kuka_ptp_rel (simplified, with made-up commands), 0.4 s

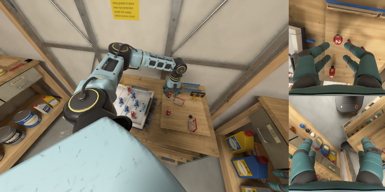R joints -17 134 35 127 -50 73 141, 357 -202 290, 0 0 -100, 0 100 0, 112, tips 19 -66 131, 19 66 131, -19 66 131, -19 -66 131. L joints 91 56 -106 88 -89 75 -7, 514 314 91, 0 0 -100, 77 -63 0, 33, tips 19 24 131, 19 -25 131, -19 -24 131, -19 24 131. Torso joints 766. Base. Head 53 50. Camera 99 63 602, 38 52 -77, 80 -60 0

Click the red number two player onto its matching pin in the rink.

R: PTP_REL {A1 0.00, A2 0.05, A3 0.06, A4 -0.05, A5 0.07, A6 0.05, A7 -0.01}
L: PTP_REL {A1 -0.62, A2 -1.80, A3 -3.52, A4 -2.62, A5 0.86, A6 -4.16, A7 -1.51}
L: GRIP(32.7)
